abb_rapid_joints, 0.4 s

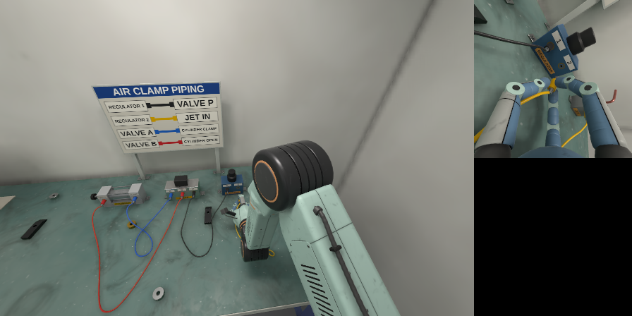R joints -17 41 128 17 -71 57, 556 120 899, 95 3 -30, 17 -87 47, 10, tips 0 -14 146, 12 5 146, -11 7 146. Torso joints 260. Base. Head -7 38. Camera 60 199 1522, 79 -10 -61, -13 -99 0
MoveAbsJ [-17.4,41.4,127.6,16.6,-70.8,57.1], vmax, fine, tool0;
g_MoveTo 10.4;
Set_thumb [0.0,-13.8,146.2];
Set_index [11.7,5.4,145.5];
Set_middle [-11.0,6.8,146.1];
Set_torso [259.8];
Set_base [0.0,0.0,0.0];
Set_head [-7.4,37.5];

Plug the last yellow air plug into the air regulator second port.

MoveAbsJ [-15.4,42.8,121.0,14.4,-66.1,55.6], vmax, fine, tool0;
g_MoveTo 0.0;
Set_thumb [0.0,-10.3,144.8];
Set_index [7.5,3.7,143.5];
Set_middle [-5.8,3.1,143.1];
Set_base [0.2,0.0,0.0];
